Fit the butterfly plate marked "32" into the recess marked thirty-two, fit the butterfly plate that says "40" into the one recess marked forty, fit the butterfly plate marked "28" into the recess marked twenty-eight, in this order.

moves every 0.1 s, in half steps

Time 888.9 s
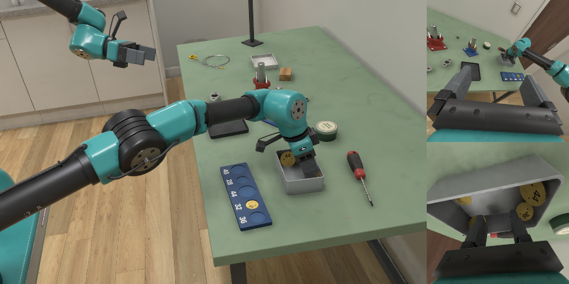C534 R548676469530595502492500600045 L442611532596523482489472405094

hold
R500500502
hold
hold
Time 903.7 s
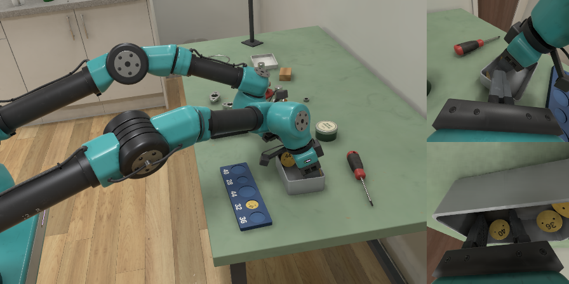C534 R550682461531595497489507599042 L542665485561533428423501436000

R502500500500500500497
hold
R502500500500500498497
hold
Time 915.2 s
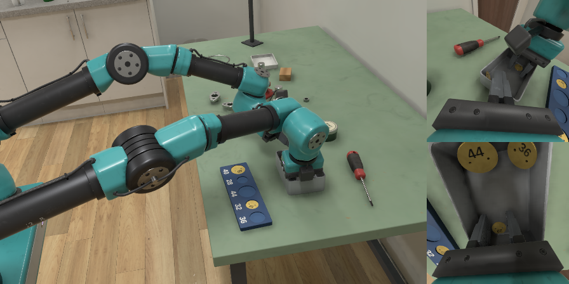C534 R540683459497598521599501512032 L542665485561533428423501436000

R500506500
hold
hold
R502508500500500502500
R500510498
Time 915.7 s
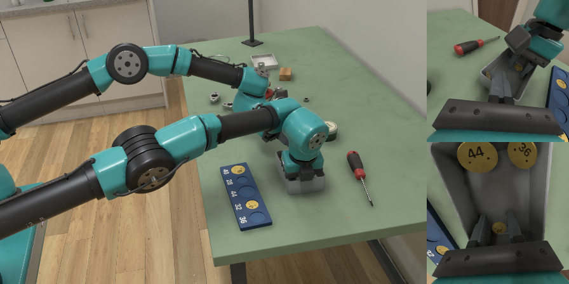C534 R540683459497598521599501512032 L542665485561533428423501436000

R500512498500500502500
R500514498
hold
hold
R500516500
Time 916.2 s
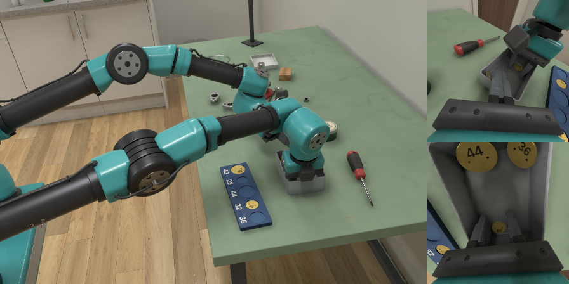C534 R540683459496598520599501512032 L542665485561533428423501436000

R498516500500500502496
hold
R498516502500500502496
hold
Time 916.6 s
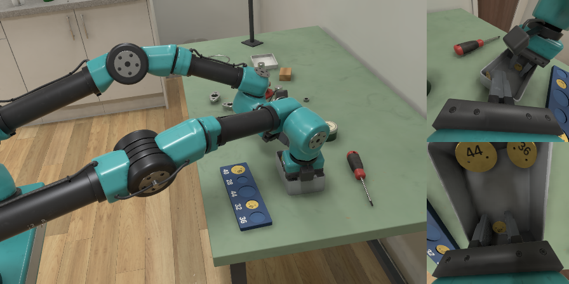C534 R540683459496598520599501512027 L542665485561533428423501436000

R498516502502500502496
hold
hold
hold
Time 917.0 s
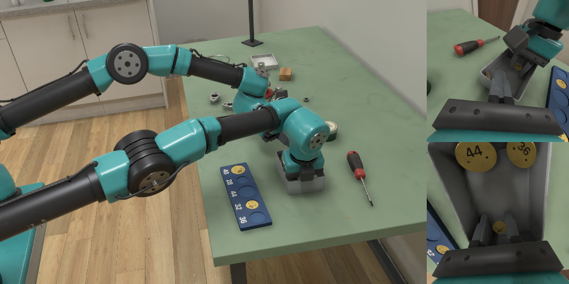C534 R541683459496598520599501512027 L542665485561533428423501436000

R498512502500500502508
R498508502
R498506502
R497502504
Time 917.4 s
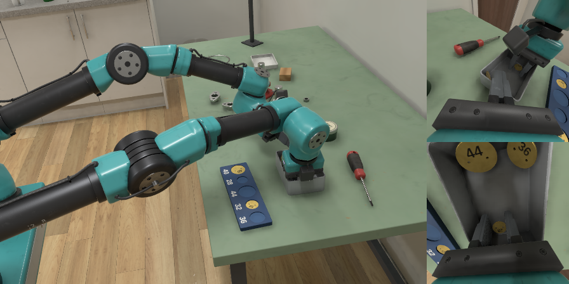C534 R540683459496598520599502512027 L542665485561533428423501436000

R500500502502500500500
R500498502
R500494502
R499490504
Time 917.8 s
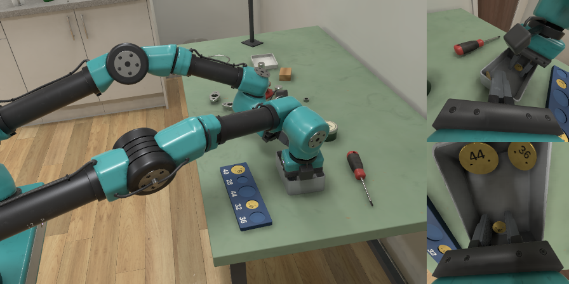C534 R540682460496598521599502512027 L542665485561533428423501436000

R500486502
R500486500
hold
R502498500
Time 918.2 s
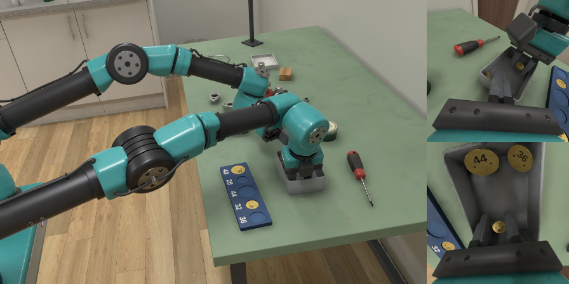C534 R540680460496598521599502512027 L542665485561533428423501436000

hold
hold
R498486502502500500500
R497470504504500501500
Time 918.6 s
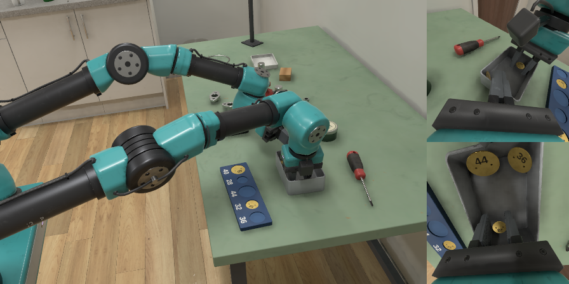C534 R540678460496598521599502512027 L542665485561533428423501436000

R497452504506500499500
R493446505509500498500
R482448507511500498500
R470458508515500499500
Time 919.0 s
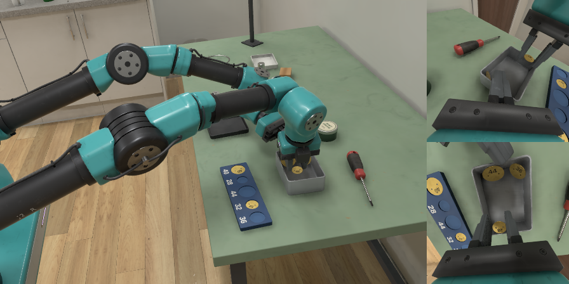C534 R537667461497596528599500512027 L542665485561533428423501436000

R460470508518502500500
R445482507522504500500
R435496507522506502497
R427496506522510502500
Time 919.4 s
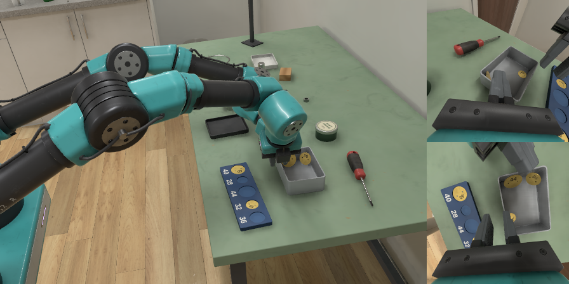C534 R525664463498590543600499508022 L542665485561533428423500436000

R450498504514508501500
hold
hold
hold
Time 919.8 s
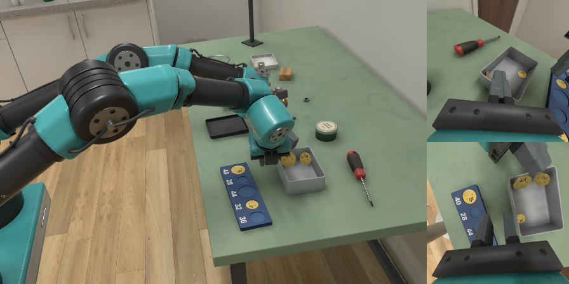C534 R520664463499588547600499505022 L542665485561533428423501436000

R500502500 L500500500500500500500
hold
hold
hold
hold
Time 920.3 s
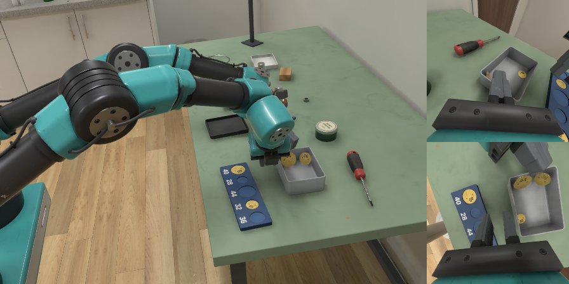C534 R520664463499588547600499505022 L542665485561533428423501436000

R502500500500488492509 L500504500
R504500499497472485500 L500506500
R506500499495454476500 L500508500
R508502500492440468500 L500510500
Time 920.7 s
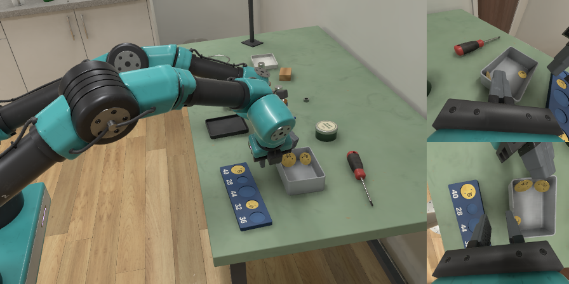C534 R521664463499589545596489524031 L542665485561533428423501436000

R509502498489426461500 L498514500
R509502498490420459500 L498516498
R511502498490418459500 L498518498
R513502498487416461500
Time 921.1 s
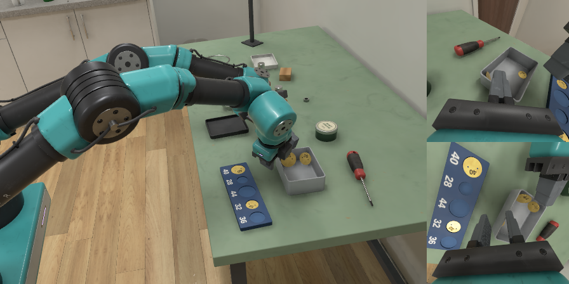C534 R523664462501592539560468573031 L542665485561532428424501436000

R513502498487414463500 L498520500
R511502498487416465500
R511500498487414465500
R510500500486414467500
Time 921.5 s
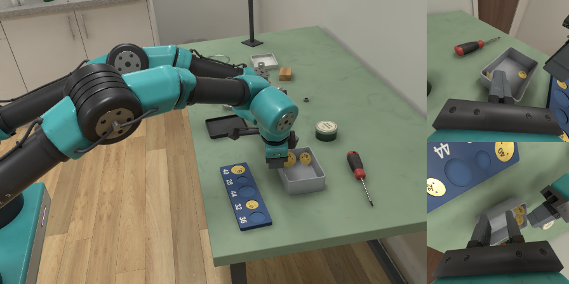C534 R525664462503594533494468594031 L542665485561532428424501436000

R511502498486414469500
R511504498486412469500
R513502498484412468500
R513500498484412470500
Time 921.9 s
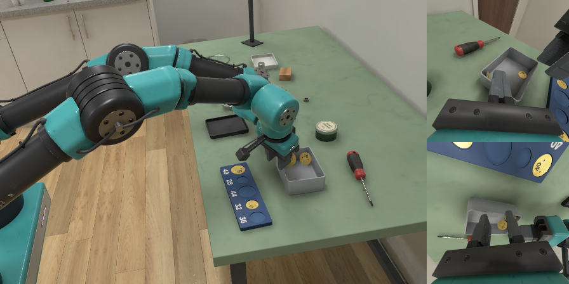C534 R528665461506596526431485571031 L542665485561531428424501436000

R511500498483412474500
R511502496483410474500
R513504498482412476500
R513502498480412476500
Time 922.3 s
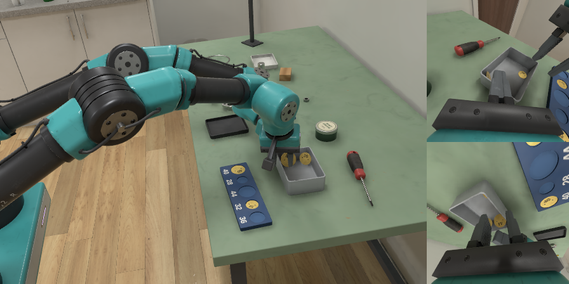C534 R530665461509598520401507513031 L542665485561531428424501436000

R513502498480410478500
R511500498480410480500
R511502498477410481500
R511502498477412483500
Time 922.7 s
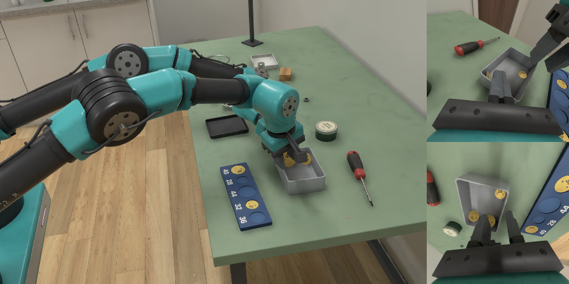C534 R532665461513598513417518447031 L542665485561531428424501436000

R513502498477414483500
R513502498478418485500
R513502498478422487500
R513504498480428490500
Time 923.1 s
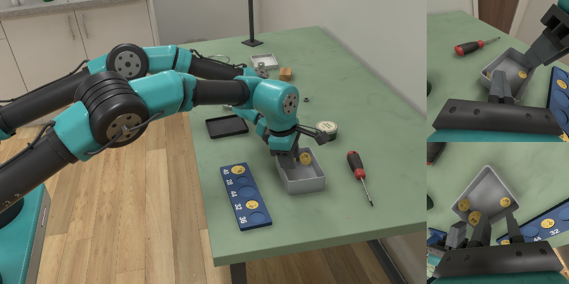C534 R535665460518598507466513407031 L542665485561531428424501436000

R512506500481436492500
R515510499483444493500
R516514499487460495500
R518516500493478496500
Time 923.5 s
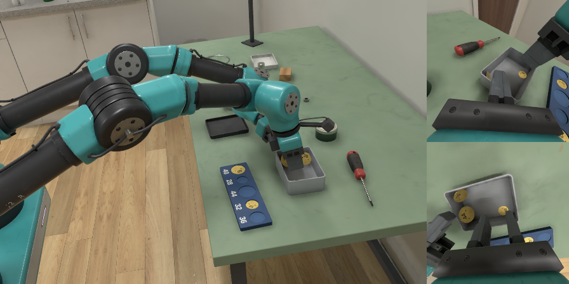C534 R538667460520598503507501400031 L542665485561531428424501436000

R512512502496490499500
R504504501
hold
hold
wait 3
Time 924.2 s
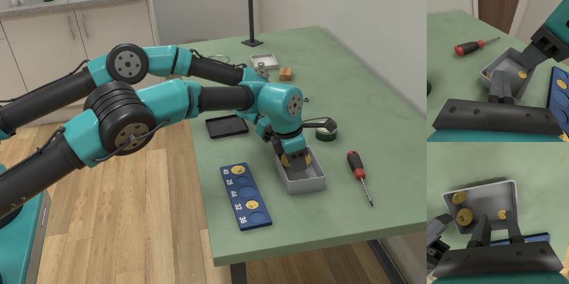C534 R539668460521598502512500401031 L542665485561531428424501436000

R502516498
R503530496
R501542496502502500500
R499544496
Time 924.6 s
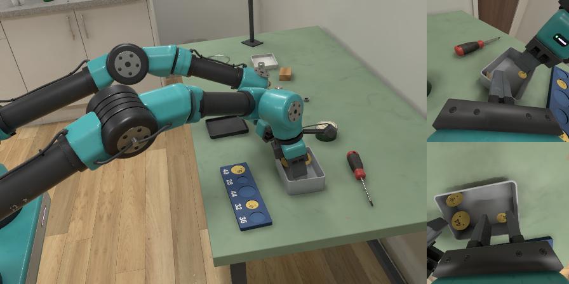C534 R539674460521598503511500401031 L542665485561531428424501436000

R499538496
R499528496
R500522498
R500518498
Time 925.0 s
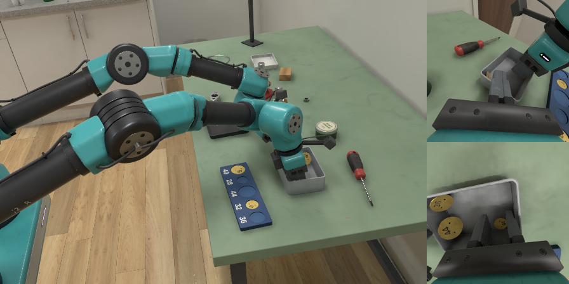C534 R539681459521598503511501401031 L542665485561531428424501436000

R500512500
R500510500
R500508502
R500506500
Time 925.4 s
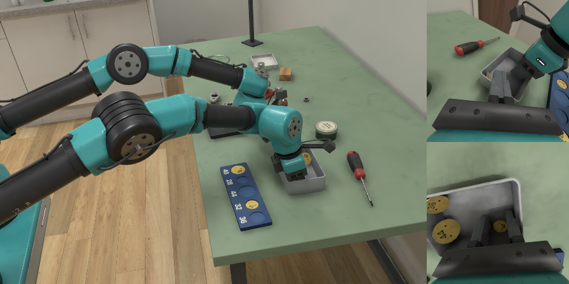C534 R539683459521598503511501401031 L542665485561531428424501436000

R500506500
R500508500
hold
hold
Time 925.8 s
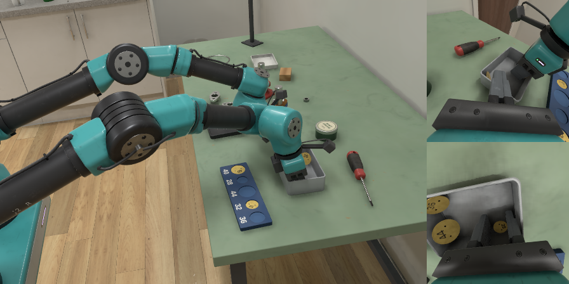C534 R539683459521598503511501401031 L542665485561531428424501436000

hold
hold
hold
hold
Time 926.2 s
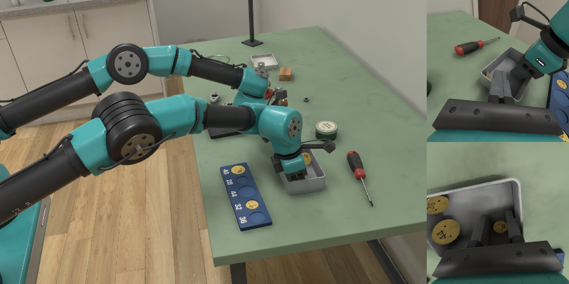C534 R539683459521598503511501401031 L542665485561531428424501436000

hold
hold
hold
hold
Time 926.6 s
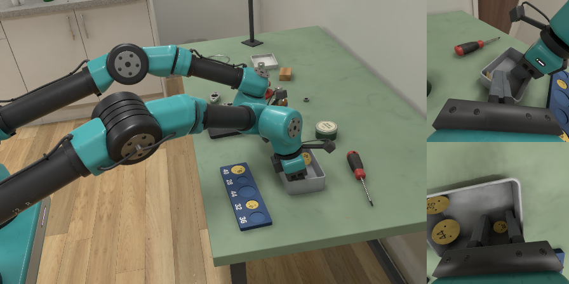C534 R539683459521598503511501401031 L542665485561531428424501436000

hold
hold
hold
hold
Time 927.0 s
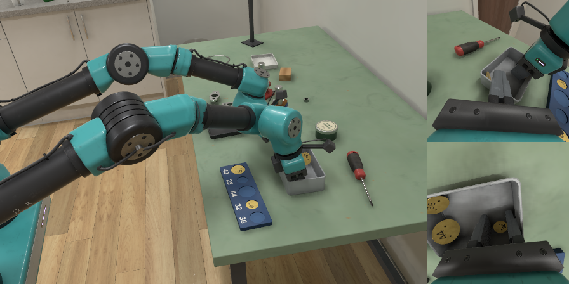C534 R539683459521598503511500401031 L542665485561531428424501436000

hold
hold
hold
R500506502
R500504502500500500500
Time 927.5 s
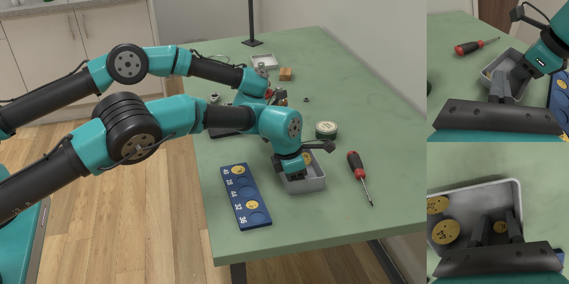C534 R539683459521598503511500401031 L542665485561531428424501436000

R500502500
R500500500
R500498500500500500500
R500496498
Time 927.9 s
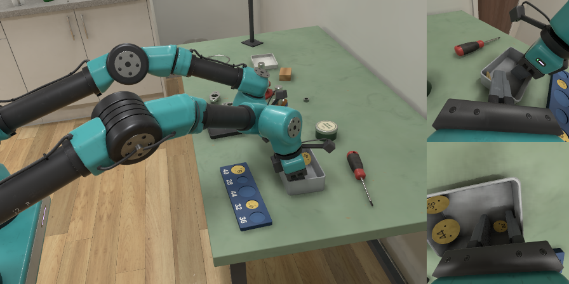C534 R539683459521598503511500401031 L542665485561531428424501436000

hold
R502500500
hold
hold
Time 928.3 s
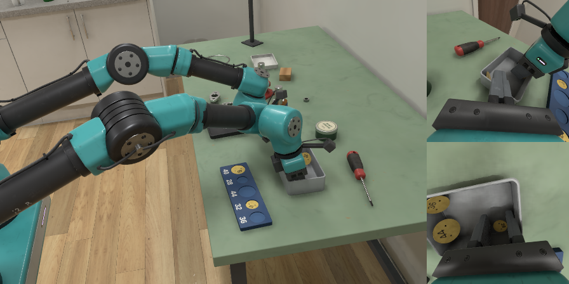C534 R539682458521598503511500401031 L542665485561531428424501436000

hold
R500502498
R500504498
hold
R500506500
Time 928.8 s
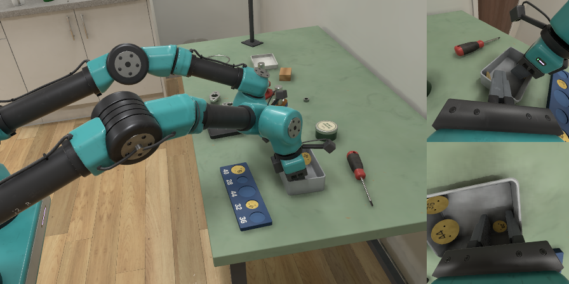C534 R539683458521598503511500401031 L542665485561531428424501436000

R500506500
R500506500
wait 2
R500508500
R500508500498500500500
R500510500
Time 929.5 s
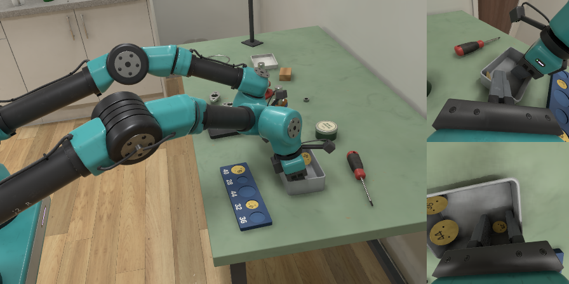C534 R539683458521598502511499401031 L542665485561531428424501436000

hold
R500512500
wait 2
R502512500
R502512500498500500497
hold
R502514500500500500497
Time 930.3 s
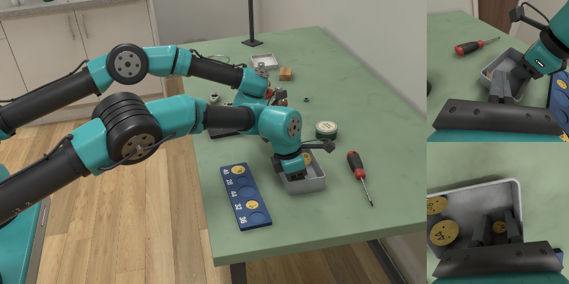C534 R539683458521598501511499401028 L542665485561531428424501436000

hold
R500512500500500500497
R500512500500500500497
R500512500500500500497
R500512500500500500497
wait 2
R500510500498500500496
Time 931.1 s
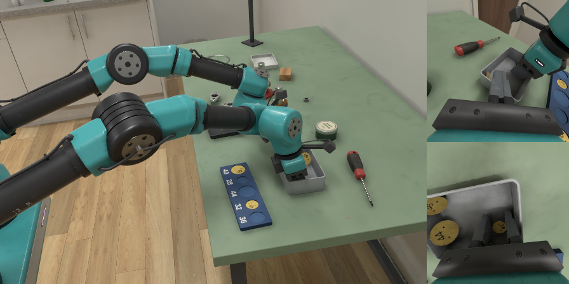C534 R539683458521598502511499401027 L542665485561531428424501436000

R500506500498500500509
R500504500500500500500
R502500502
R502496502
R502490502
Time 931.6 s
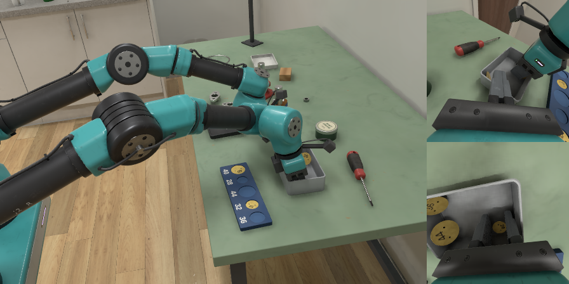C534 R539683458521598501511499401027 L542665485561531428424501436000

R504480501500500498500
R504468503501500496497
R503454505501500496500
R502466502500500498497
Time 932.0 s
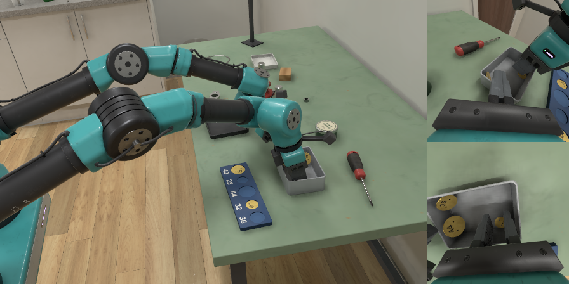C534 R540676459523597502511499401023 L542665485561531428424501436000

hold
hold
hold
L500500500500500500500
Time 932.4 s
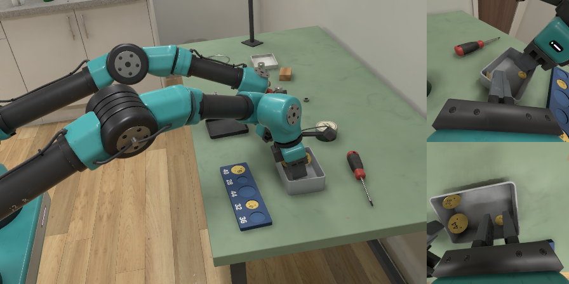C534 R540674459523597502511499401020 L542665485561531428424501436000

hold
hold
hold
hold
R498504500500500502512 L500504500
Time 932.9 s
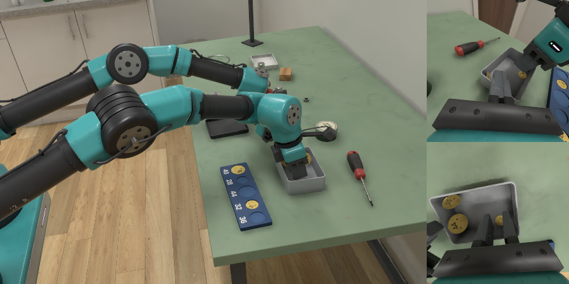C534 R540674459523597502511499401020 L542665485562531428424501436000

R498510500499500506500
R498518500 L500508500
R496522497 L500510500
R496522497 L498512498
